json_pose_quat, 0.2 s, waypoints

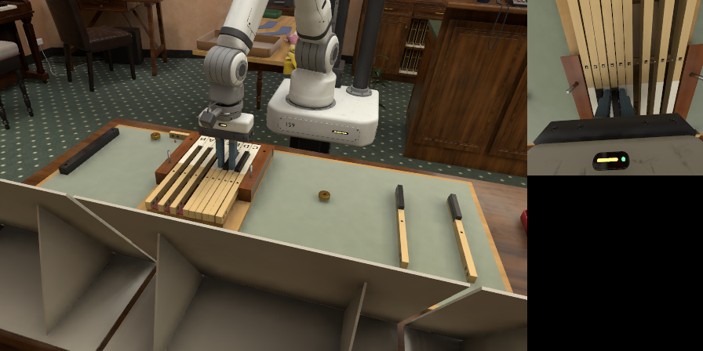R 530 -125 71, 1 0 -100, 1 -100 0, 15. Base. Camera 1230 125 529, -81 -19 -55, -25 97 4
{"arm": {"position": [0.530, -0.125, 0.071], "rotation": [0.001, 1.000, 0.005, 0.004], "gripper": 0.015}, "base": [0.000, 0.000, 0.000]}

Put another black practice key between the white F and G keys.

{"arm": {"position": [0.529, -0.125, 0.081], "rotation": [0.001, 1.000, 0.009, 0.004]}}
